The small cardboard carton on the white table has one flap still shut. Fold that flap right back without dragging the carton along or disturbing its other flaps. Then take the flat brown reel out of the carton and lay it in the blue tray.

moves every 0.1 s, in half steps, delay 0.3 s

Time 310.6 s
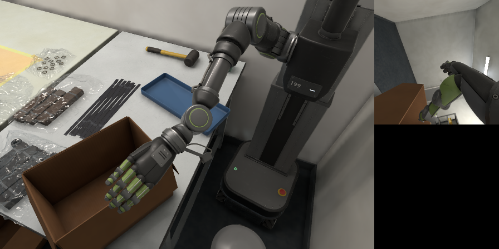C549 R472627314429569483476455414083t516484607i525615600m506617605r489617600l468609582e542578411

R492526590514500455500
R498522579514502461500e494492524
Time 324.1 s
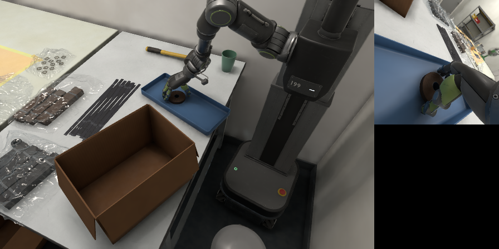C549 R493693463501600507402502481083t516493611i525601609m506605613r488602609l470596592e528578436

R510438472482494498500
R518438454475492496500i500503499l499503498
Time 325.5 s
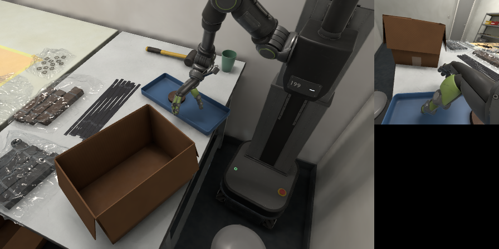C549 R507678425518581444408494461083t516495612i525604608m506606612r488605608l470599590e533571445

R518514409468490494500
R511522407475492496500
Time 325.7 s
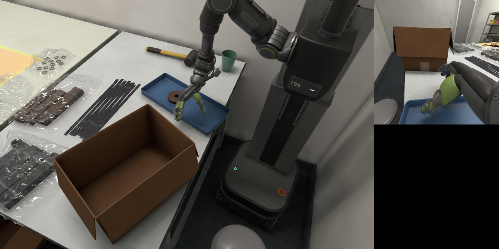C549 R510677417523572435410491458083t516495612i525604608m506606612r488605608l470599590e530574448

R502530412485496498500
R496534420492498500500
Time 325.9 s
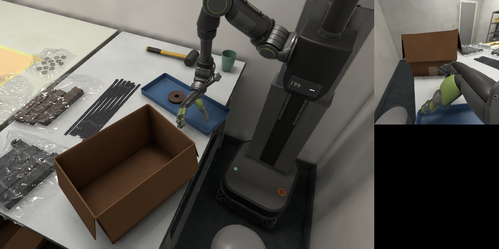C549 R512678408528563427411487455083t516495612i525604608m506606612r488605608l470599590e527578452

R492532437
R493524456
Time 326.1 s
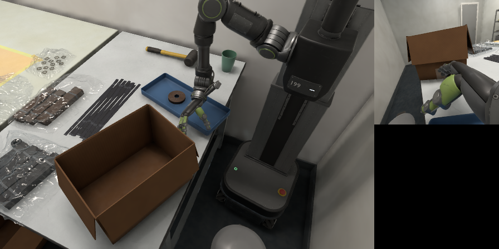C549 R513680398531556423412485454083t516495612i525604608m506606612r488605608l470599590e524585456

R496514477
hold
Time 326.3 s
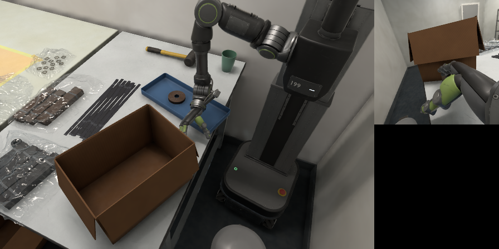C549 R512684391531554422413484454083t516495612i525604608m506606612r488605608l470599590e521592459

hold
hold
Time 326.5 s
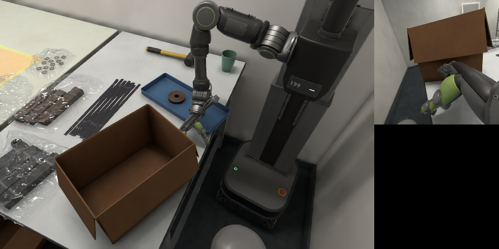C549 R512686387531554422413484454083t516495612i525604608m506606612r488605608l470599590e520596461

hold
R495500491
R487500485
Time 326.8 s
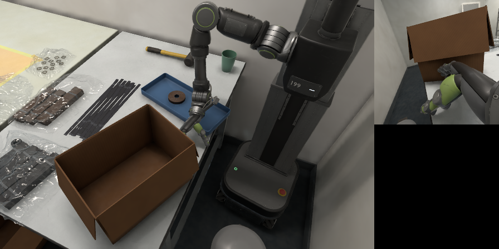C549 R511686386531554422413484454083t516495612i525604608m506606612r488605608l470599590e520597461

R483500481500502500500
R481498479
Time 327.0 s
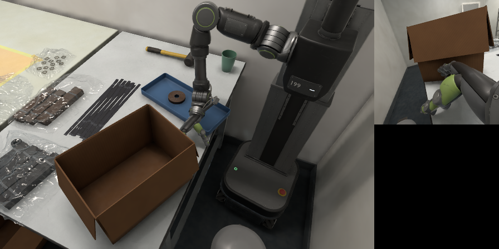C549 R511686386531554422413484454083t516495612i525604608m506606612r488605608l470599590e520597461

R481498479
R480498478
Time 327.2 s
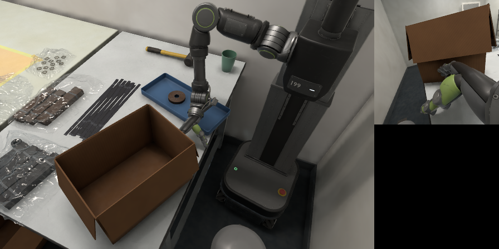C549 R510687385531554422413484454083t516495612i525604608m506606612r488605608l470599590e520598461

R480500478
R480500478500502500500
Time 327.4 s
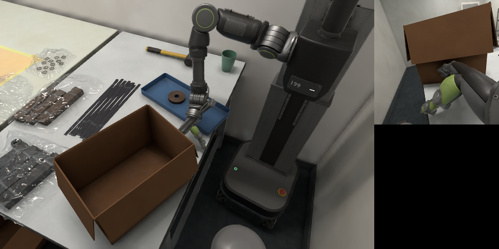C549 R508686383530554422412484455083t516495612i525604608m506604613r488605608l470599590e520599462

R481500479m500503500
R481500479501502501500
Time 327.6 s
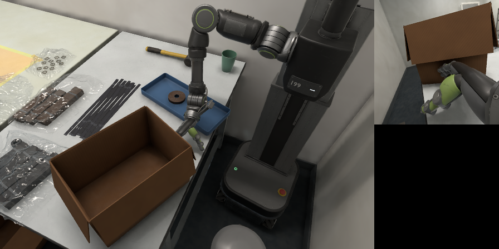C549 R506686380530554422412484455083t516495612i525604608m506604613r488605608l470599590e519600462

R481500479
R480498478500502500500m500503499
